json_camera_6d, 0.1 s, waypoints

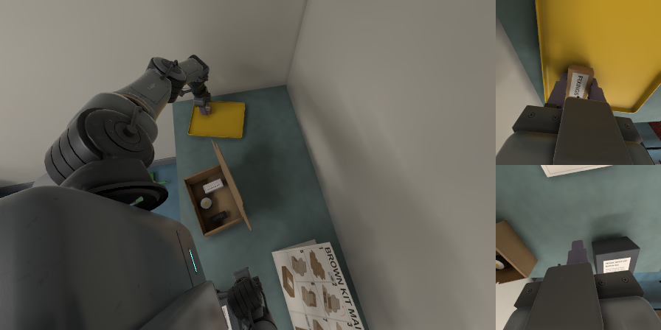R -7 396 672, 0 36 93, 31 89 -34, 0. L -228 -298 1058, 0 37 93, -10 93 -36, 41. Base. Head 66 69. Camera 1702, 0 -36 -93
{"right": {"position": [-0.007, 0.396, 0.672], "rotation": [0.951, -0.290, 0.108, 0.309, 0.887, -0.342], "gripper": 0.000}, "left": {"position": [-0.228, -0.298, 1.058], "rotation": [0.995, 0.096, -0.041, -0.104, 0.925, -0.364], "gripper": 0.041}, "base": [0.000, 0.000, 0.000], "head": [1.153, 1.200]}

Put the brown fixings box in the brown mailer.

{"right": {"position": [-0.008, 0.394, 0.673], "rotation": [0.952, -0.285, 0.114, 0.307, 0.890, -0.338], "gripper": 0.000}, "left": {"position": [-0.232, -0.307, 1.010], "rotation": [0.996, 0.084, -0.033, -0.090, 0.929, -0.358], "gripper": 0.039}, "base": [0.000, 0.000, 0.000], "head": [1.137, 1.200]}
